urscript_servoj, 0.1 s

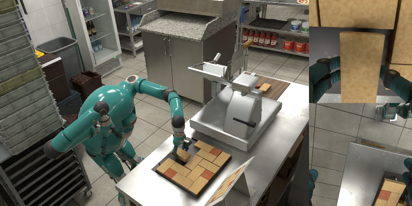R joints 134 118 -66 128 131 -115 -40, 271 -359 262, 0 0 -100, 0 100 0, 126, tips 0 -75 146, 12 74 147, -12 74 147. L joints 118 14 -71 54 -91 94 -43, 544 -112 56, 0 0 -100, -31 -95 0, 49, tips 0 33 145, 12 -33 146, -12 -33 146. Torso joints 402. Base. Camera 1000 -1152 1190, -41 72 -56, 90 42 -12
servoj([2.3403, 2.0508, -1.1439, 2.2323, 2.2894, -2.0079, -0.6993]) # right
rq_move(0) # right
set_thumb([0.000, -0.075, 0.146]) # right
set_index([0.012, 0.074, 0.147]) # right
set_middle([-0.012, 0.074, 0.147]) # right
servoj([2.0560, 0.2480, -1.2305, 0.9445, -1.5813, 1.6392, -0.7525]) # left
rq_move(156) # left
set_thumb([0.000, 0.033, 0.145]) # left
set_index([0.012, -0.033, 0.146]) # left
set_middle([-0.012, -0.033, 0.146]) # left
set_torso([0.402])
set_base([0.000, 0.000, 0.0000])

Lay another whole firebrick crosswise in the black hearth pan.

servoj([2.0302, 0.2404, -1.2446, 0.9439, -1.5968, 1.6126, -0.7534]) # left
rq_move(186) # left
set_thumb([0.000, 0.007, 0.137]) # left
set_index([0.012, -0.013, 0.141]) # left
set_middle([-0.012, -0.013, 0.142]) # left
